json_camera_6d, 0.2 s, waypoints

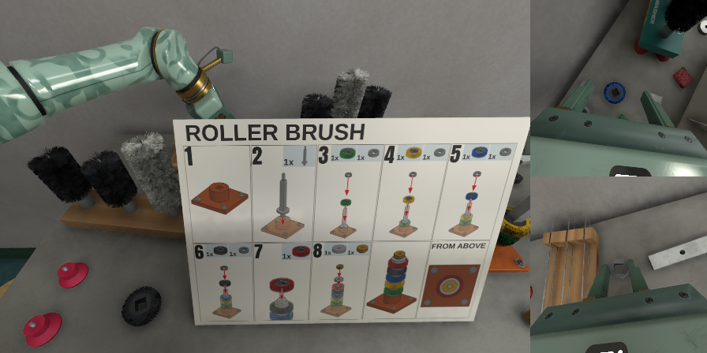R 583 -62 584, 0 7 100, 100 1 0, 32. L -70 -114 565, 50 45 74, 35 68 -65, 84. Base. Head 0 46. Camera 415, 0 -70 -72
{"right": {"position": [0.583, -0.062, 0.584], "rotation": [0.006, -0.997, 0.071, 1.000, 0.006, 0.003], "gripper": 0.032}, "left": {"position": [-0.070, -0.114, 0.565], "rotation": [0.794, -0.580, -0.179, 0.348, 0.677, -0.649], "gripper": 0.084}, "base": [0.000, 0.000, 0.000], "head": [0.002, 0.800]}

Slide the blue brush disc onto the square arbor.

{"right": {"position": [0.579, -0.085, 0.561], "rotation": [0.006, -0.997, 0.079, 1.000, 0.006, 0.003], "gripper": 0.028}, "left": {"position": [-0.071, -0.105, 0.573], "rotation": [0.794, -0.580, -0.180, 0.348, 0.677, -0.648], "gripper": 0.084}, "base": [0.000, 0.000, 0.000], "head": [0.000, 0.799]}
